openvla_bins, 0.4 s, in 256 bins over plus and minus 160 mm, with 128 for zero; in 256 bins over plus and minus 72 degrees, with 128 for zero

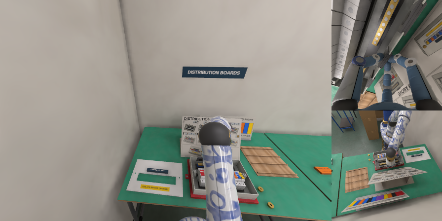R 324 320 746, -3 88 47, 9 -47 88, 7, tips 0 -16 146, 7 6 144, -7 6 143. Base. Camera 720, 0 -86 -51

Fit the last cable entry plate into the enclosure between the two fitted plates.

128 125 126 128 128 128 10 128 111 137 130 138 131 127 139 132 128 128 128
